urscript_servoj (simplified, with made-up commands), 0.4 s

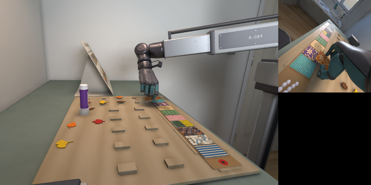R joints 34 79 169 34 -98 -118, 575 -241 892, 1 4 -100, 12 99 4, 16, tips 17 22 105, 17 73 105, 7 33 76, -8 29 69, -17 30 61. Torso joints 706. Base. Camera 880 365 1100, -37 -89 -26, -93 36 5
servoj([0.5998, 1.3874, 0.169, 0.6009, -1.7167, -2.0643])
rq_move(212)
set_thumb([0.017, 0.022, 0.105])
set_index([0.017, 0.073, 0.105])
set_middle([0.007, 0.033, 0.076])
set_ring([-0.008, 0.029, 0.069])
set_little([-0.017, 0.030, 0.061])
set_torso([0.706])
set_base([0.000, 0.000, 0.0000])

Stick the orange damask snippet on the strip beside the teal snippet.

servoj([0.7298, 1.3892, 0.178, 0.5544, -1.7866, -2.1626])
rq_move(252)
set_thumb([0.017, 0.025, 0.105])
set_index([0.017, 0.070, 0.104])
set_middle([0.007, 0.033, 0.075])
set_ring([-0.008, 0.029, 0.067])
set_little([-0.016, 0.031, 0.062])
set_base([0.000, 0.000, -0.0001])
